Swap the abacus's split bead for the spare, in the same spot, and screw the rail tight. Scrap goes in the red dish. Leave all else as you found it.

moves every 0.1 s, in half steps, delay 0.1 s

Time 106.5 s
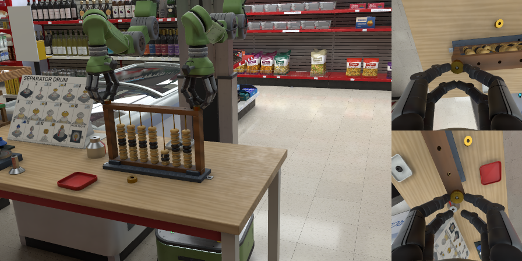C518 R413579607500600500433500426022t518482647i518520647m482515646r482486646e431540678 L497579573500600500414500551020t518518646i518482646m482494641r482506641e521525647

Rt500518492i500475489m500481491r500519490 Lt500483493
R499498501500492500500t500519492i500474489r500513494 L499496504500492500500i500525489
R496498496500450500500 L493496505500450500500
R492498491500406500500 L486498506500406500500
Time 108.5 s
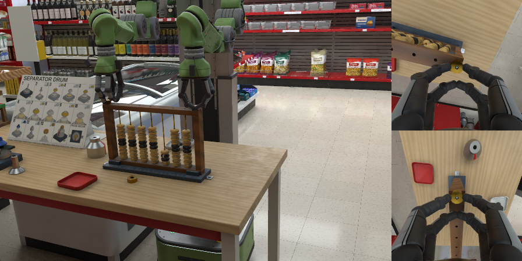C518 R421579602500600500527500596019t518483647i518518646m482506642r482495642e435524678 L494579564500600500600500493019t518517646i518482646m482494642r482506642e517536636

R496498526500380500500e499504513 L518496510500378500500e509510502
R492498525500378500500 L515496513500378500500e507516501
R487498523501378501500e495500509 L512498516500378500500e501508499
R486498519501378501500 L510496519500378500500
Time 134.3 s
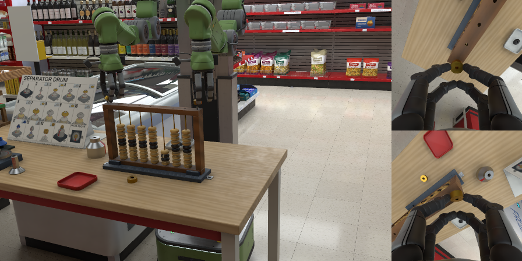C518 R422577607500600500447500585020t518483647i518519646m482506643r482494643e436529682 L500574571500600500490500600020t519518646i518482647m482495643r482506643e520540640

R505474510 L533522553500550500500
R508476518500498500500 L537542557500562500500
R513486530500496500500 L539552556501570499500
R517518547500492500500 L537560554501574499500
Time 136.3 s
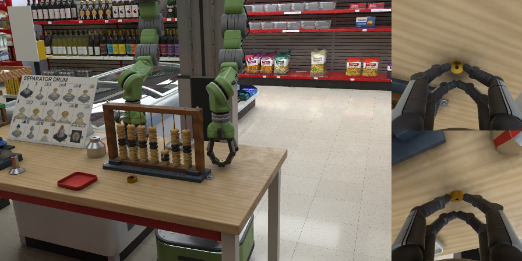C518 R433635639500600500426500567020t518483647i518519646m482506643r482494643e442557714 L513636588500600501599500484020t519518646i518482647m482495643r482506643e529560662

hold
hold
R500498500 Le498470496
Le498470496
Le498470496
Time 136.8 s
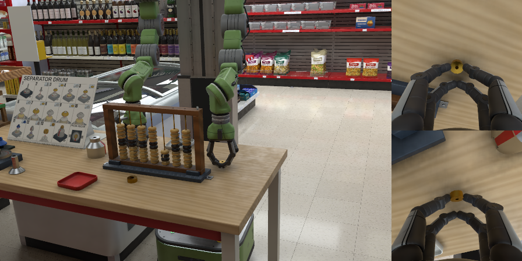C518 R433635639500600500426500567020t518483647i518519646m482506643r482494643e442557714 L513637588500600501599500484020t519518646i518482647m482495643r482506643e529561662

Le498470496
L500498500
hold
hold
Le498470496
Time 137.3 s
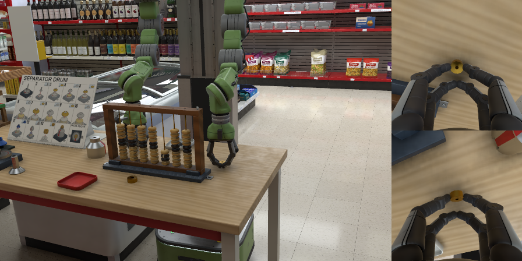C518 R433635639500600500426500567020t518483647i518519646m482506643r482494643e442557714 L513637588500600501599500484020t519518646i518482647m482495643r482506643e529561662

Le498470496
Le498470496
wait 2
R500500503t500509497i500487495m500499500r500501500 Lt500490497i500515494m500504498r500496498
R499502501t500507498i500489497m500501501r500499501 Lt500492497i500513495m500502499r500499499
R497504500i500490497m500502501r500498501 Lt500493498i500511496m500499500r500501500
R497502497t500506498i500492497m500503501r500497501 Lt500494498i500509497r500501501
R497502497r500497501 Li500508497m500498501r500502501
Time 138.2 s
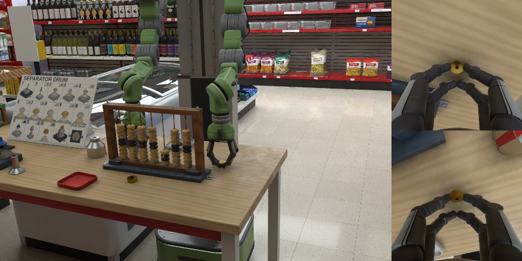C518 R433636638500600500426500567021t518482647i518519646m482508644r482492644e442557714 L513637588500600501599500484020t519518646i518482646m482494643r482508643e529561662

R496502499i500493498m500503501r500497501 Lt500495499i500507498m500498501
R496502499t500505498 Lm500498501r500502501
Rt500504499i500495499 Lt500496499i500505498
Rt500501500i500498500m500499500r500501500 Lt500499499i500502499m500501500r500499500
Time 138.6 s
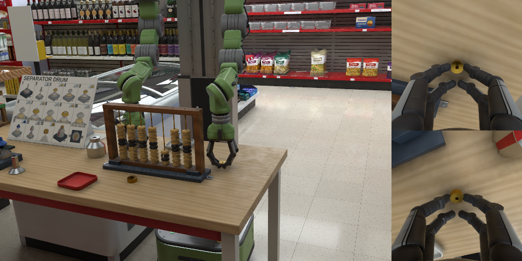C518 R432636637500600500426500567021t518482647i518519646m482511644r482489644e442557713 L513637588500600501599500484021t519519647i518481647m482492644r482510644e529561662

R499500501t500499500i500500499r500501500 Lt500500499i500499500m500501500r500499500
Rt500499500i500501500m500500499r500499500 Lt500501500i500499500m500499500r500500499
Rt500498500i500502500m500502500r500498500 Lt500502500i500498500m500498500r500502500
Rt500498500i500503500m500503500r500497500 Lt500503500i500498500m500497500r500503500
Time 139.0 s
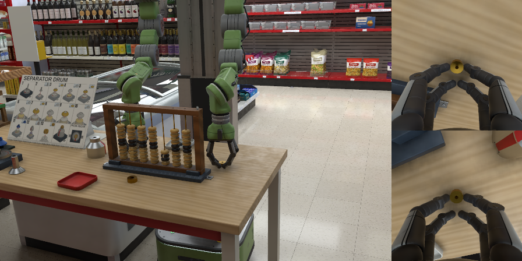C518 R432637637500600500426500567024t518480647i518520646m482510644r482489644e442558712 L513637587500600501599500484024t519520647i518480647m482492644r482509644e529561662

Rt500495500i500506500m500509501r500492501 Lt500506500i500495500m500492501r500509501
Rt500494499i500506500m500512502r500488501 Li500495500m500486502r500513502
Rt500496499i500504500m500511502r500489502 Lm500487502r500512502
Ri500501500m500508501r500492501 Lm500490501r500508501
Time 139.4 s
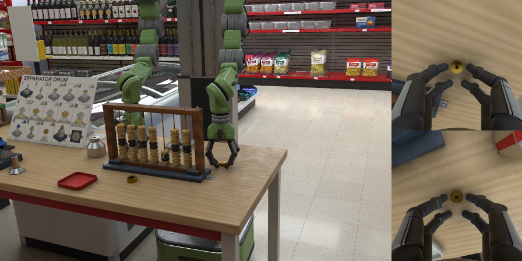C518 R432637637500600500426500567035t518474647i518526647m482519645r482480645e442558712 L513637588500600501599500484034t519526647i518475647m482482645r482519646e529561662

Lr500505501
hold
hold
hold
R501480501 L501480501
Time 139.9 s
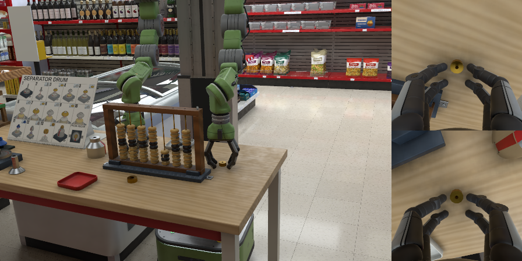C518 R432637637500600500426500567036t518474647i518526647m482525646r482475646e442558712 L513637588500600501599500484036t519526647i518474647m482475646r482526647e529561662

R504460501t500503500i500497500m500498500r500502500 L500458500500502500500t500502500i500498500m500497501r500503500
R521446497493498505500t500505500i500495500m500496500r500504500 L497430500499510501500t500506500i500494500m500493501r500506500
R544444496485494508500 L496410502500518500500
R572456489477490511500t500501500i500499500m500500501r500501500 L494392500500532500500m500496500
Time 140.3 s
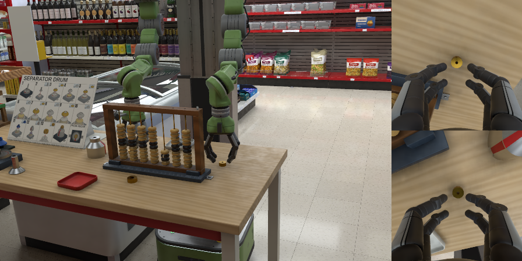C518 R433630637499600498425500567032t518476646i518524647m482524646r482476646e442556714 L513629587500600500598501481040t519528647i518472647m482472647r482528647e530560663

R591472482470486516500t500506498i500491497m500492498r500509498 L491380498500546500500
R596484464463484521500t500501500i500499500m500499500r500501500 L489376498501554499500
R590486446459484522500t500504499i500493499m500494499r500506499 L487376497501556499500
R578488424458484524500t500498501i500503501m500502501r500497501 L484378497501556499500
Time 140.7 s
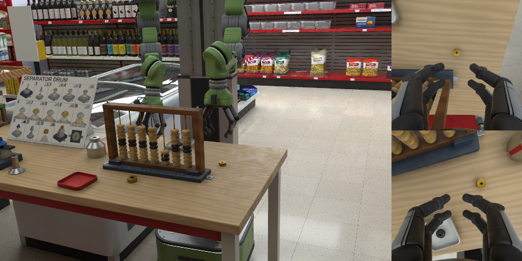C518 R450623632488596476419504559021t518481645i518518645m482519645r482482645e446558723 L512604587500600499588500453048t519532647i518468647m482469647r482531647e529554661

R564490407458484524500i500502501r500498501 L480382498501558499500
R548492398460484524500e514510475 L459394498503564500500e480416480
R538494397465486525500e513510477 L435410501501566501500e472414480
R529494410470490522500e532498443 L409438503500564500500e482454490
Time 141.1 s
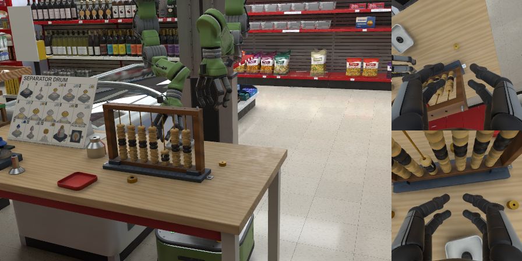C518 R464620612476582448412505547024t518480646i518520646m482520646r482480646e450560717 L506580586500600500560500420048t519532647i518468647m482468647r482532647e526540657

R521494428476494518500 L391468502500562500500e450462477
R515494447482494514500 L380486503501558499500
R509498463486496509500 L376494505500556500500
R503498481492498506500 L377502506499556501500
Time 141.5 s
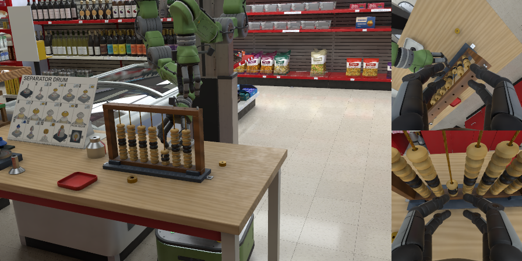C518 R470619596470567433409501542025t518480646i518520647m482520646r482480646e456559706 L485571586500600500519500402048t519532647i518468647m482468647r482532647e516529653

L384508504499556501500
R499498501 L405522504499550501500
L428534506499544501500
L461542505500532503500
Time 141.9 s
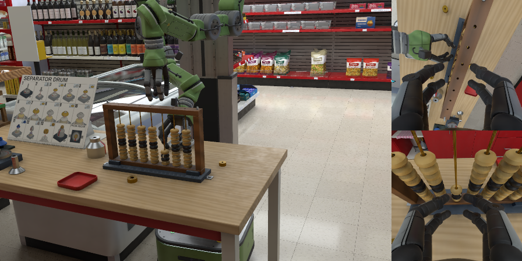C518 R470619593468564430409500541025t518480646i518520647m482520646r482480646e457559705 L461574586501600501479501402048t519532647i518468647m482468647r482532647e503525648

L486542504500522503500t500497500i500502500m500502500r500498500
L500534503497514503500t500495499i500507499m500507499r500493499
L502524504499508501500t500498500i500503500m500503500r500497500
L502514504t500494500i500506500m500507500r500494500
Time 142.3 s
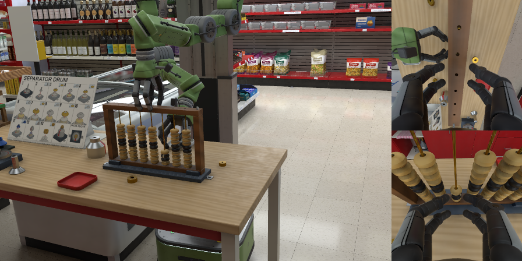C518 R470619593468564430409500541025t518480646i518520647m482520646r482480646e457559705 L455582586500600500460501408044t519530647i518470647m482470647r482530647e501528648

Lt500490500i500510500r500495500
Lt500490500i500505500m500505500r500495500
Lt499500500i500505500m500505500r500495500
Lt500496498i500507498m500506498r500495498
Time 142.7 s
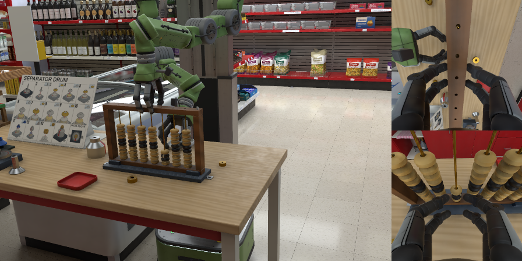C518 R470619593468564430409500541025t518480646i518520647m482520646r482480646e457559705 L455584586500600501459501409031t519523647i518476647m482476647r482524647e501529648

Lt500487495i500520493m500519493r500483494
Lt500477491i500530487m500529487r500472488
Lt500475489i500533484m500532485r500468485
Lt500476490
Lr500469486
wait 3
L501492501
L501486501
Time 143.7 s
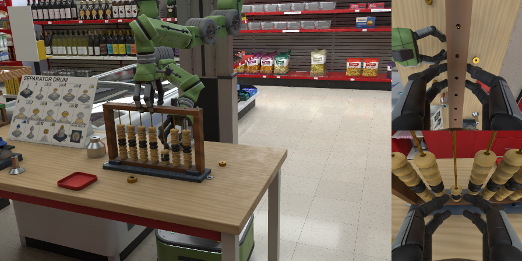C518 R470619593468564430409500541025t518480646i518520647m482520646r482480646e457559705 L456584586500600501459501409027t518522646i518478646m482478646r482522646e501529648

L500480503
L500476503
L500466503
L503456503
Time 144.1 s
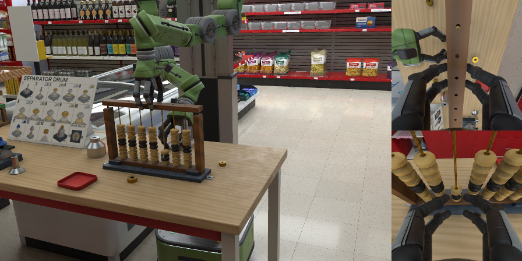C518 R470619593468564430409500541025t518480646i518520647m482520646r482480646e457559705 L456581586500600501460501409027t518522646i518478646m482478646r482522646e501528648

L517448499500490500500
L534446495500480500500
L555456490500466500500
L574470486500454500500
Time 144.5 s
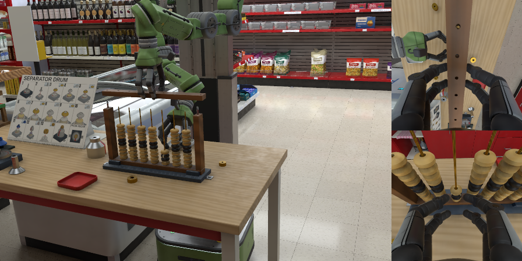C518 R470619593468564430409500541025t518480646i518520647m482520646r482480646e457559705 L459571585500600500466500406027t518522646i518478646m482478646r482522646e502523648

L583478482500450500500
L585480482501448499500
L585482482501448499500
L583484482501450499500
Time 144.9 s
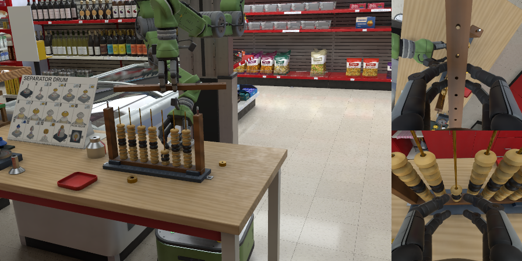C518 R470619593468564430409500541025t518480646i518520647m482520646r482480646e457559705 L475566582499600500501500400027t518522646i518478646m482478646r482522646e510524648

L583484482501450499500
L581484484500452497500
L574486486499456499500
L563488489500462500500
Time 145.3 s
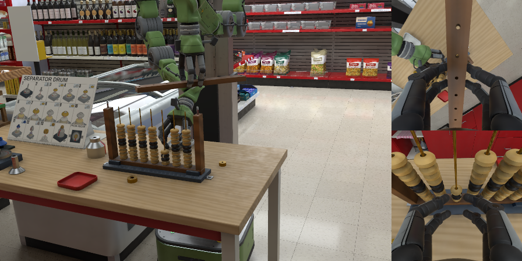C518 R470619593468564430409500541025t518480646i518520647m482520646r482480646e457559705 L493562577500600500537500407027t518522646i518478646m482478646r482522646e518523647

L549488493500470500500
L537490495501478499500
L520496499
L506496502499496499500
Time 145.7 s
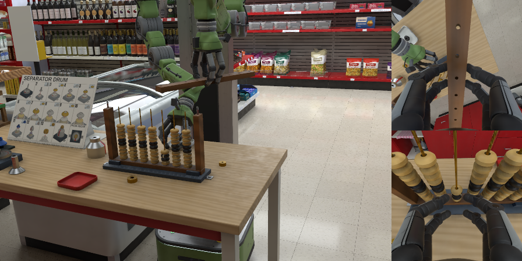C518 R470619593468564430409499541025t518480646i518520647m482520646r482480646e457559705 L505561575499600500557501418027t518522646i518478646m482478646r482522646e523523646

L499498504499500499500
hold
R499500501
R495510493
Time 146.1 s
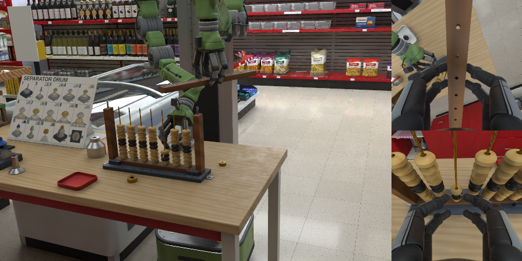C518 R470619593468564430409499541025t518480646i518520647m482520646r482480646e457559704 L506561575500600500559500419027t518522646i518478646m482478646r482522646e524523646

R491518486500500497500
R489522482
R491522484
R492514488 L497496503
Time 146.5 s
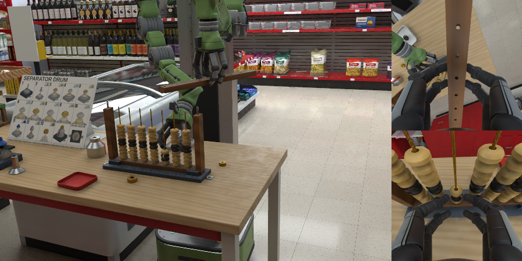C518 R469622590469565430409500541025t518480646i518520647m482520646r482480646e458559702 L506561575500600500559500419027t518522646i518478646m482478646r482522646e524523646

R494506492
R497502497
hold
Ri500502500
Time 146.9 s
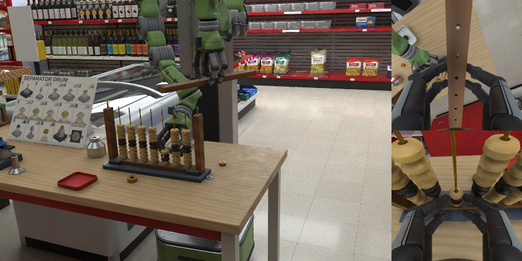C518 R468625588469565430409500541024t518480646i518519646m482520646r482480646e458559699 L506561575500600500559500419027t518522646i518478646m482478646r482522646e524523646

R497498500500498500500t500502500i500498500m500498500r500503500
Rt500505500i500496500m500496500r500505500
hold
Rt500499500i500501500m500496500r500504500
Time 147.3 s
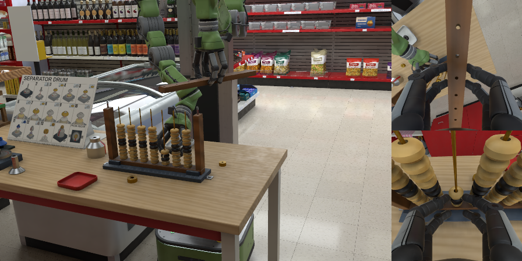C518 R468625588469565430409500540021t518481647i518518646m482519646r482482647e458559699 L506561575500600500559500419027t518522646i518478646m482478646r482522646e524523646

Rt500502499i500496499m500498499r500503499
Rt500506497i500491497m500493497r500507497
Rt500508498i500490497m500493497r500508497
Rt500508498m500494498
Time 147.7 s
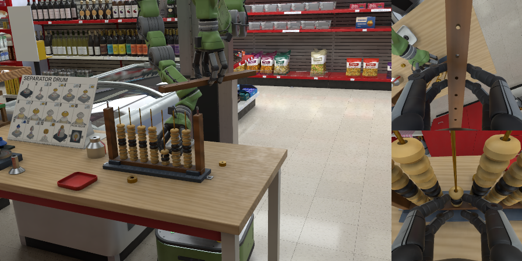C518 R468625588469565430409500540019t518482646i518517646m482514645r482487646e458559699 L506561575500600500559500419027t518522646i518478646m482478646r482522646e524523646

hold
Ri500490497
hold
R499496501
R499484501
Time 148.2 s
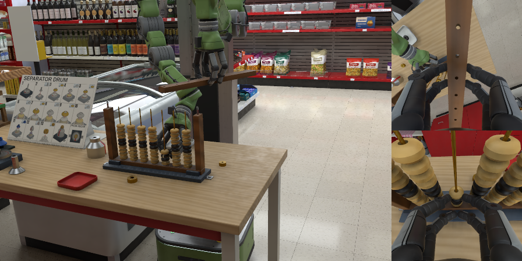C518 R468625588469565430408500540017t518483647i518517646m482509643r482493644e458559699 L506561575500600500559500419027t518522646i518478646m482478646r482522646e524523646

R499470501
R499454501
R499440501
R499430501
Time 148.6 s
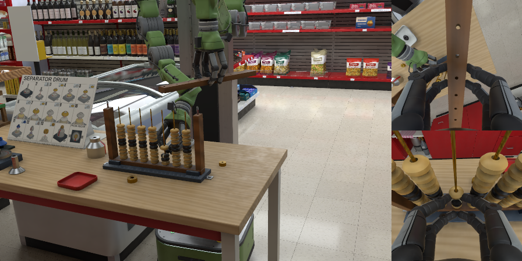C518 R468619588470565430408500540017t518483647i518516646m482509643r482493644e458558700 L506561575500600500559500419027t518522646i518478646m482478646r482522646e524523646

R499428501
R499428501
R499430501
R499442501
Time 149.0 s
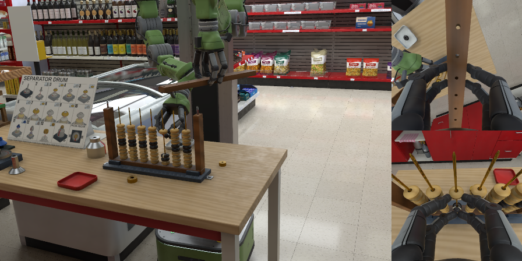C518 R468605588470565430408501540017t518483647i518516646m482509643r482493644e457556703 L506561575500600500559500419027t518522646i518478646m482478646r482522646e524523646

R499458501
R499476501
hold
Rt500506498i500492497m500501501r500499500
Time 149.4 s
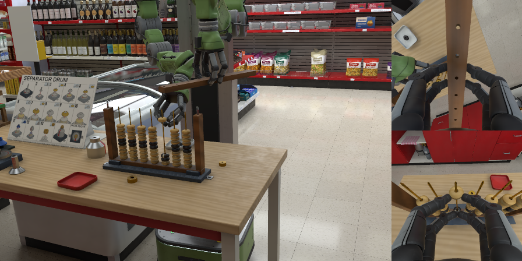C518 R468596588470565430408500540017t518483647i518516646m482509643r482493644e456555703 L506561575500600500559500419027t518522646i518478646m482478646r482522646e524523646

Rt500503498i500495498m500504501r500496501
Rt500504498i500494498m500503501r500497501
R500500497t500504499i500495498r500497501
R501500496m500502501r500498501
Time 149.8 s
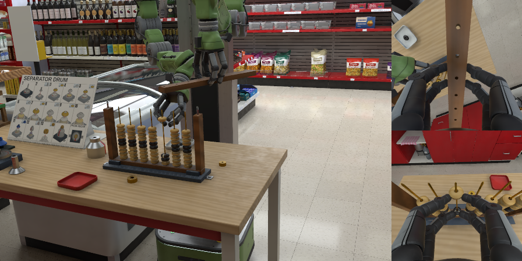C518 R468596588469565430408500540018t518483646i518517646m482511644r482490644e456555703 L506561575500600500559500419027t518522646i518478646m482478646r482522646e524523646

R501500493t500503500
R498502490t500501500i500495499m500502501r500498501
R495502488
R494502489m500502500r500498500
